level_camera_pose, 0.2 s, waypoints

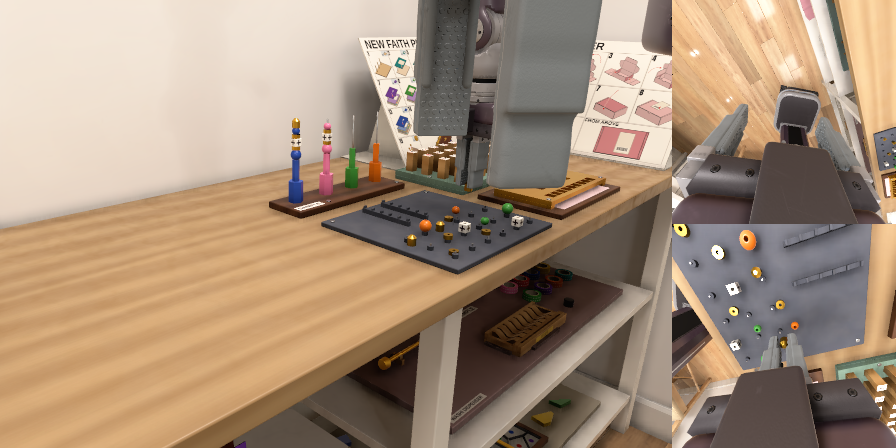R 218 240 916, 0 100 0, -65 0 76, 12. L 66 49 273, 0 100 0, -15 0 99, 94. Base. Camera 303, 1 33 94, 100 -3 0
R554560479500600500435500576012 L517512318500600500485500599094 B500500500

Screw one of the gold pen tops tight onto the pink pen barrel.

R546554482500600500416500555008 L516512318500600500485500599094
